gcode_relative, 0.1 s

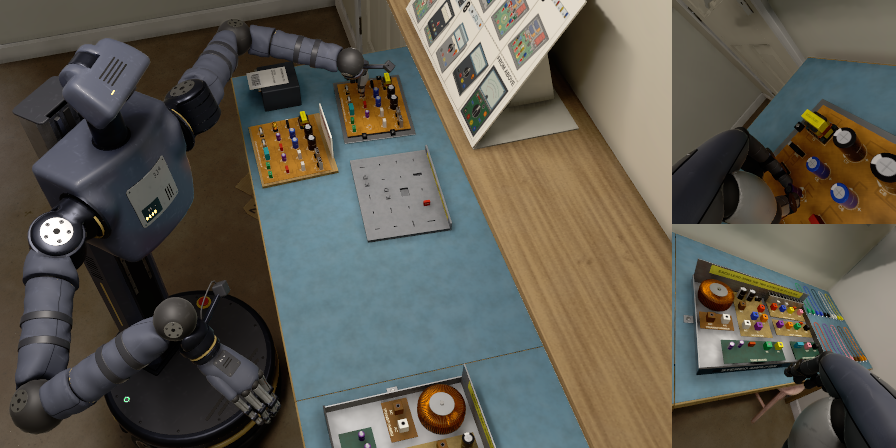R 544 -277 224, 0 0 -100, 100 0 0, 96, tips 15 -12 123, 21 106 124, 4 106 125, -13 107 122, -28 104 102. L 222 746 43, -2 4 -100, 38 -92 -4, 0, tips 16 -37 125, 16 -58 125, 7 -45 63, -10 -43 56, -22 -41 51. Base. Camera 1069 -729 1486, -35 53 -77, 87 50 -6

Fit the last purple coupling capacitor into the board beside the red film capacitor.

T2 G91 G1 X-0.1 Y-0.1 Z-2.4
